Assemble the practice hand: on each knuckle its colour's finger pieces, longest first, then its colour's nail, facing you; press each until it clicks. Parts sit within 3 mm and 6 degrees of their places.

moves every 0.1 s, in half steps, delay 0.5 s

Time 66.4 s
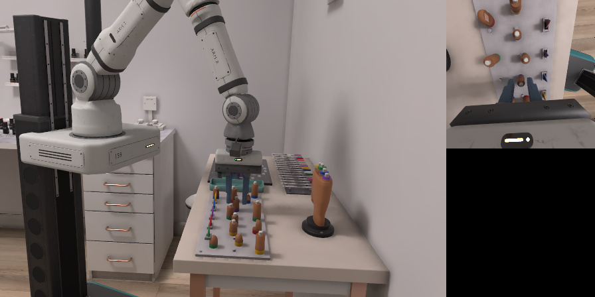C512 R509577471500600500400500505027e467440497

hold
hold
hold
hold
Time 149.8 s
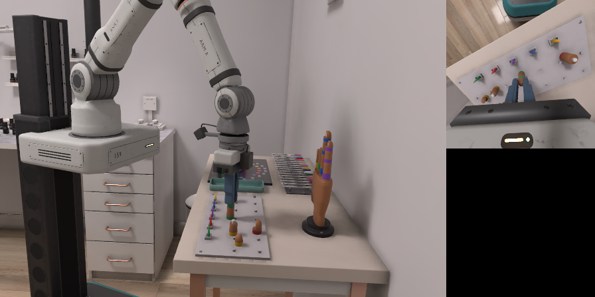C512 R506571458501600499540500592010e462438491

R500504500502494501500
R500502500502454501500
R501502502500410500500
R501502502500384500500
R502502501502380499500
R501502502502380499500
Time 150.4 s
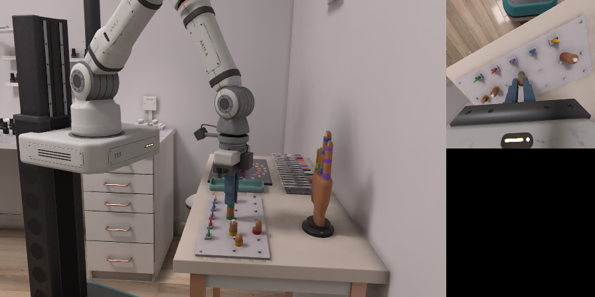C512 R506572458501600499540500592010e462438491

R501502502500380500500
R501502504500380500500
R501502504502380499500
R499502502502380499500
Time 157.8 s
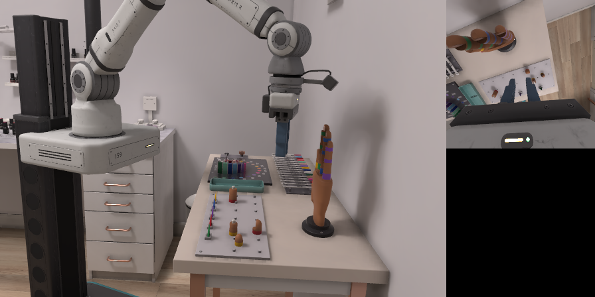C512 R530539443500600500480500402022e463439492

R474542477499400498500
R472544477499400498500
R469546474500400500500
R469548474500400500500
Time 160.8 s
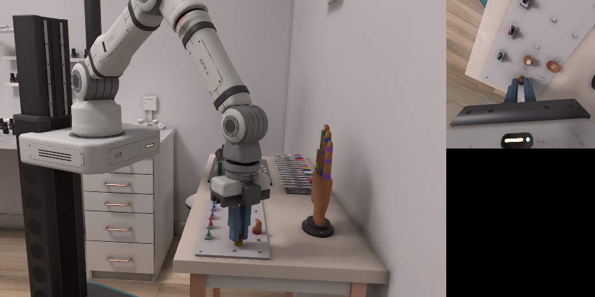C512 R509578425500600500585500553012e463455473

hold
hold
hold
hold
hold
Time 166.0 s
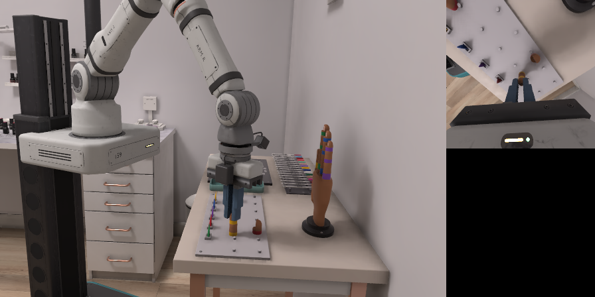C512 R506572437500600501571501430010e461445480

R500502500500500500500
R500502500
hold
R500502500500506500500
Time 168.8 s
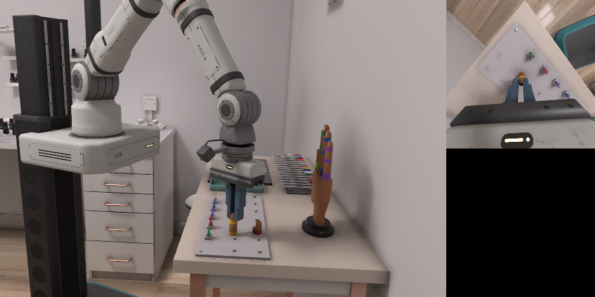C512 R507572437501600499432501573010e461445481

R498502499500568500500
R498502501500528500500
hold
hold
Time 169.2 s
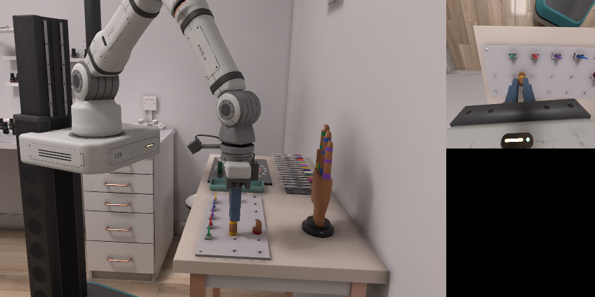C512 R507572437500600499504501600010e461445481

R500474500
R502446501501494502500
R514416510500472500500
R526406523500448500500
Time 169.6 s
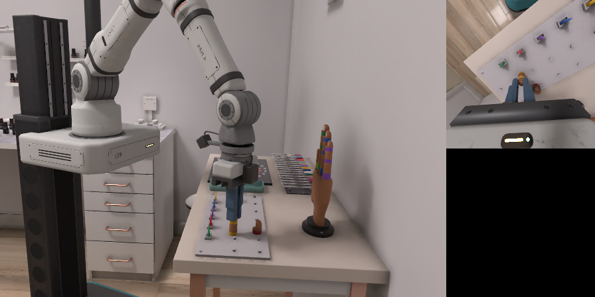C512 R507572436500600499552501585010e461445480

R538408534500424500500
R546420540502410499500
R546432540502404499500
R543438539502402499500
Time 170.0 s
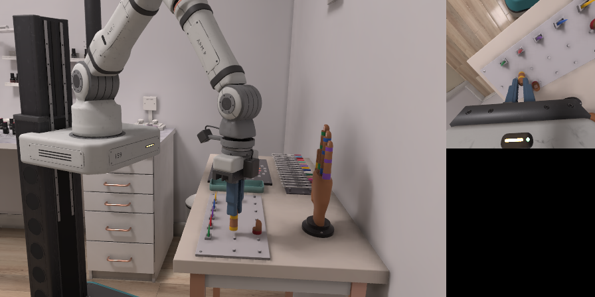C512 R507567437499600499552501586010e459443482

R543440537502402499500
R543438537502402499500
R543438537500402500500
R547438538500402500500
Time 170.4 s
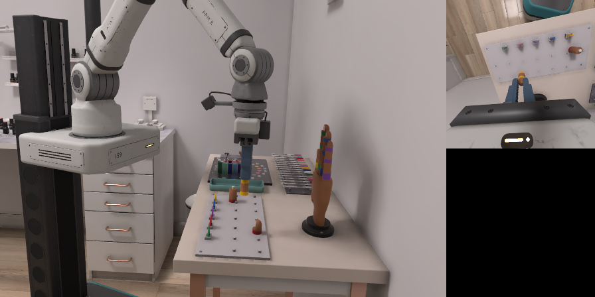C512 R514549443500600499505501600010e457435491

R561440536502404499500
R575444533502410499500
R587458524500432500500
R588474515499458498500
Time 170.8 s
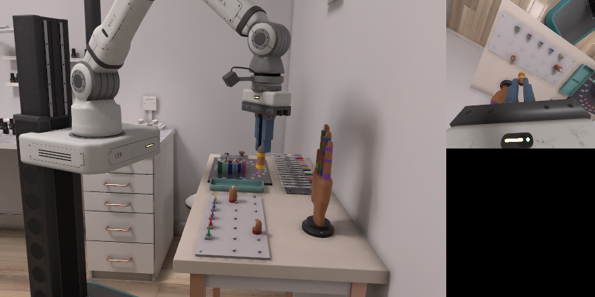C512 R522538450500600499447501585010e457431497

R575490504501482498500
R554498500502494499500
R527500498
R508500500
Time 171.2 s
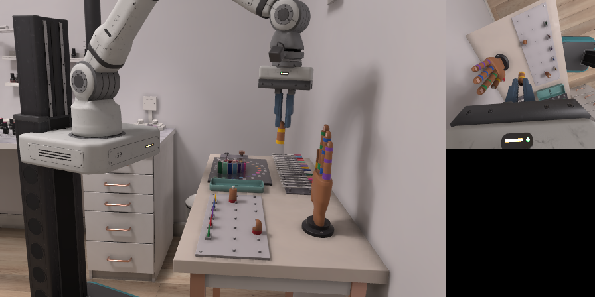C512 R535524458501600500403501524010e460431502

R500500500
hold
hold
hold
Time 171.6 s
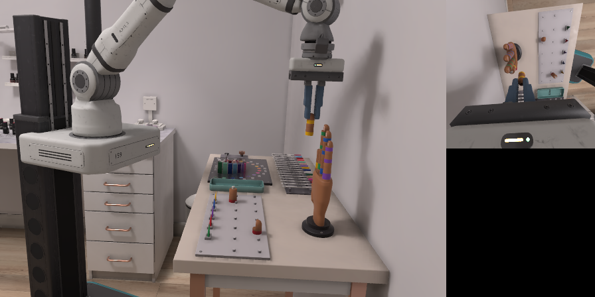C512 R550520460501600500400501505010e469440501

hold
R512506498499500498500
R525512499
R527518500
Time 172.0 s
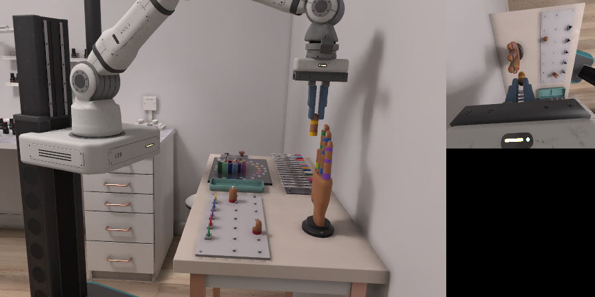C512 R551520460501600500400501505010e470441501

R521518500
R510518499
R504520499
R500518500
R500514500
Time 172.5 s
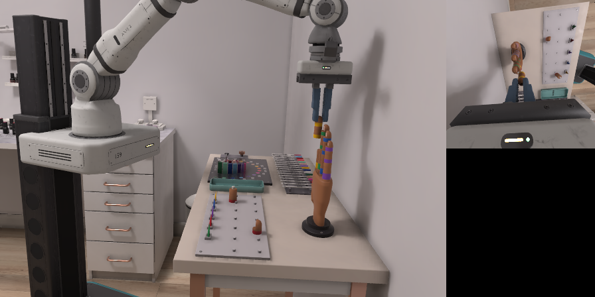C512 R555522460501600500400501505010e472443500

R498510501
R498514501
R500516500
R500520500
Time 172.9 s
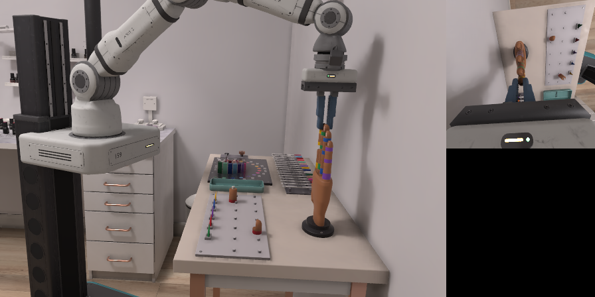C512 R557526460502600500400502505010e475446500

R500530500
R500536500
hold
R499538498
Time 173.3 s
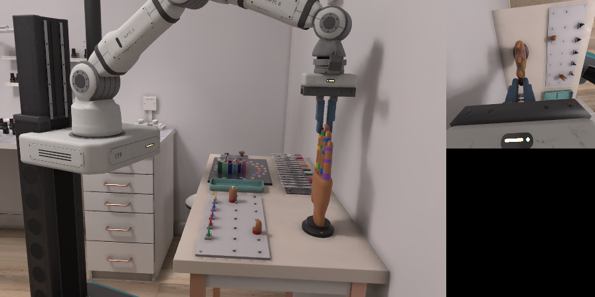C512 R557528460502600500400502505010e475446499

hold
hold
R500518500
R500502500501500504512
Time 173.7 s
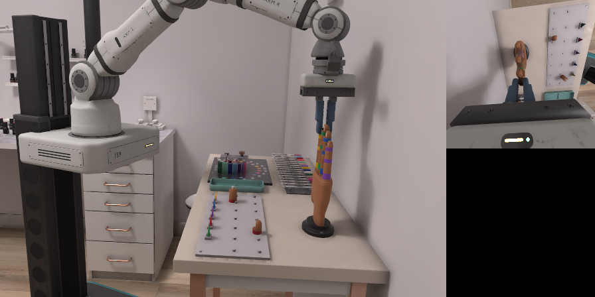C512 R557528460503600500400503505010e475447499

R499500498
hold
R498498501
hold
hold
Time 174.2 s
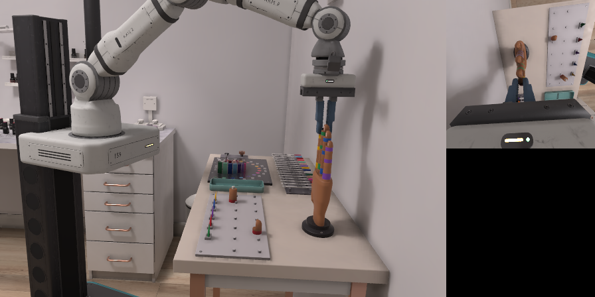C512 R557528460502600500400502505010e475447499

R500500500
R498496501
R494474500
R481454500499500498504
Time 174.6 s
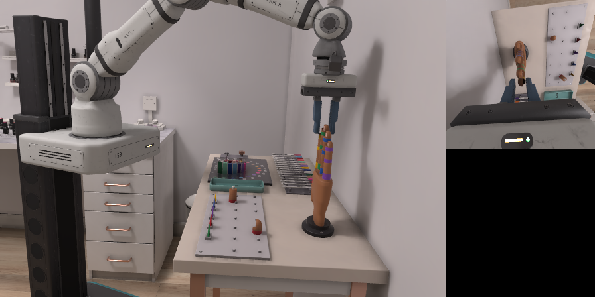C512 R557528460501600500400501505022e475447499

R445472498500502500500
R410510494500504500500
R408554480501506502500
R425582467501506502500
R443604457501508502500
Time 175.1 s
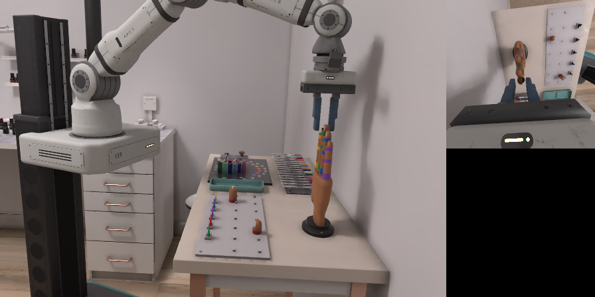C512 R556525460502600500400502505022e474446500

R449606455501508502500
R449604455498508501500
R451604456498506501500
R456598459500506500500
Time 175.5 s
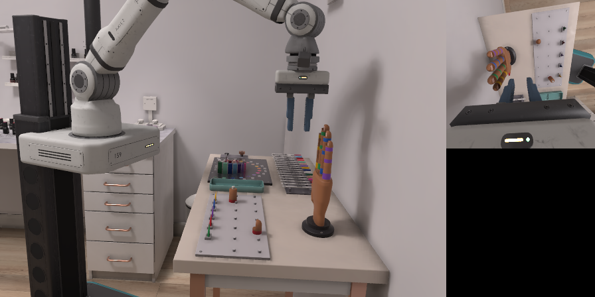C512 R540529457502600500400502508026e465436500

R459588462
R466570471500504500500
R477550480
R488524489
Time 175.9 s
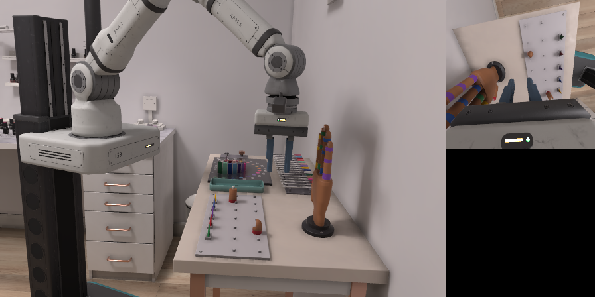C512 R529551448501600500401501514026e465440493

R497508497
hold
hold
hold
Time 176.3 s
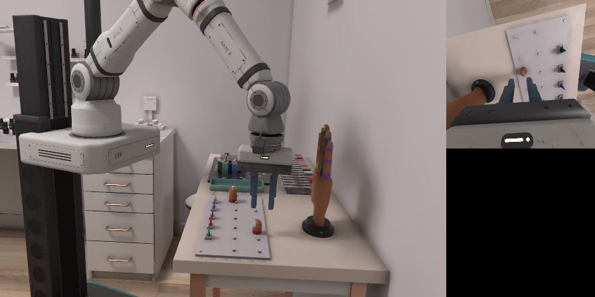C512 R522568441501600500401501517026e467448485

R500516500
R498534501
R499540502
R501530502
R501514502
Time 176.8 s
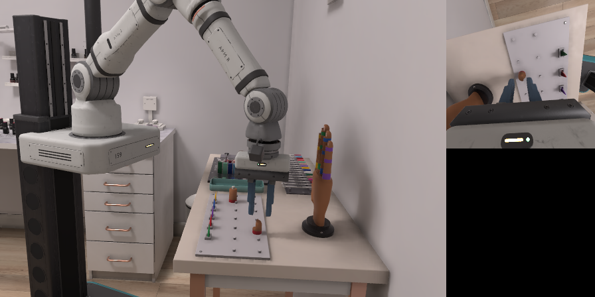C512 R521571440501600500401501517026e467449483

hold
hold
R500498500500500500489
hold
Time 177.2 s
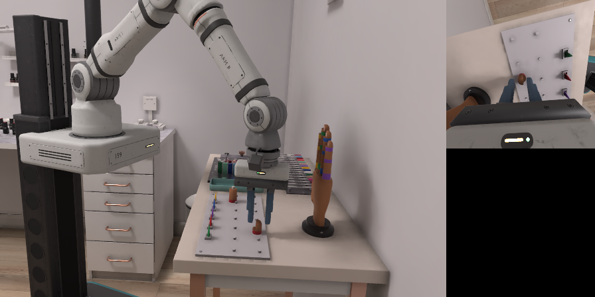C512 R521576440500600500401500517026e469452482

R500500500
hold
R498504501
R500508500
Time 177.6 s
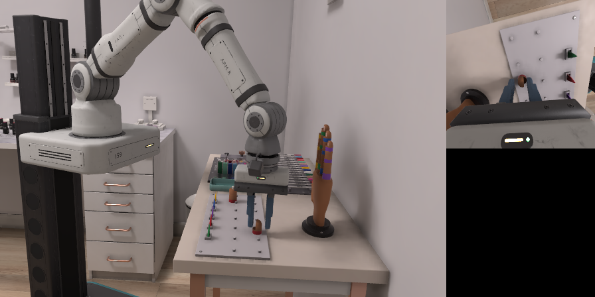C512 R521578440501600500401500517026e469454481

R500510500500500500485
hold
hold
hold
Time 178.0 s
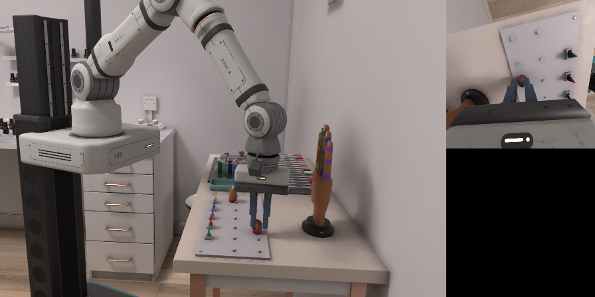C512 R521578440500600500401500517015e469454481

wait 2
R500478500
R499450502501502502500
R493428519498516501500
R485428540498534501500
R477450568498562501500
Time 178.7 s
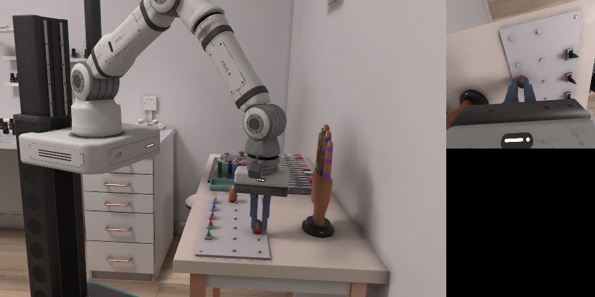C512 R521579440501600500401501517011e470454481

R470478587500584500500
R467494592500594500500
R470496587500596500500
R470494585498598501500
